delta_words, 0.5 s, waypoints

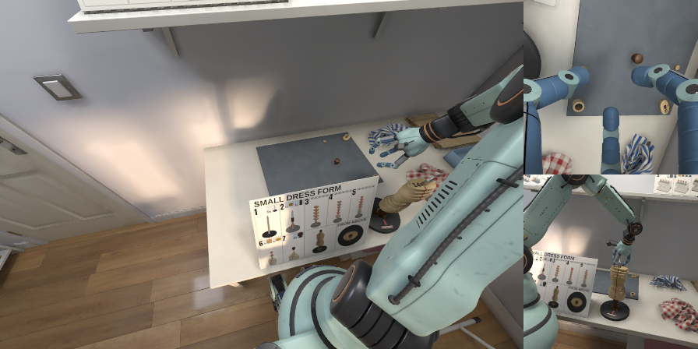R 443 502 428, -35 91 22, 8 -20 98, 46, tips 0 -31 147, 27 15 147, -27 16 147. Base. Camera 725, 0 82 57, 100 0 0

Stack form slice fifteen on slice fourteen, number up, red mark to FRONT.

R right 18 down 62 away 123 tipaway 2 cw 32 tipleft 1 open 1t500500500i501500500m499501500 B500500500
